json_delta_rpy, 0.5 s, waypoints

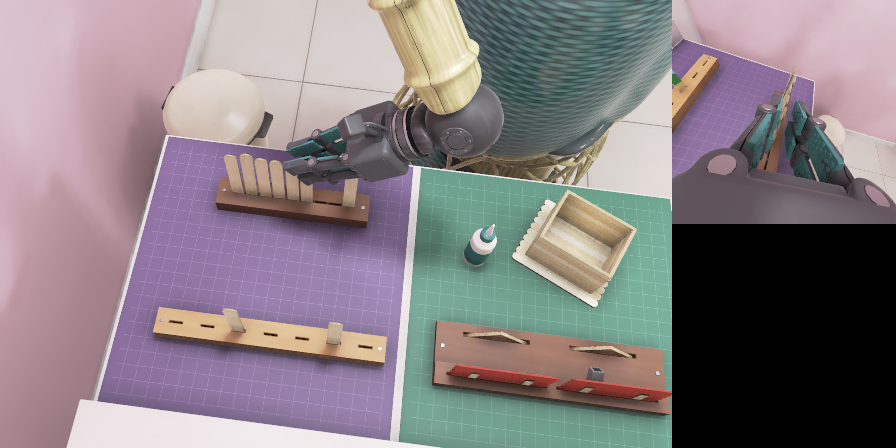R 490 -67 145, 46 -64 -62, -81 -58 0, 16. Camera 793 230 899, -32 -25 -91, -67 74 3

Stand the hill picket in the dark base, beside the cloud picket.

{"arm": {"position": {"x": 10.6, "y": 14.6, "z": 37.7}, "rotation": {"roll": 0.5, "pitch": 0.2, "yaw": 0.0}, "grip": 0.40}}
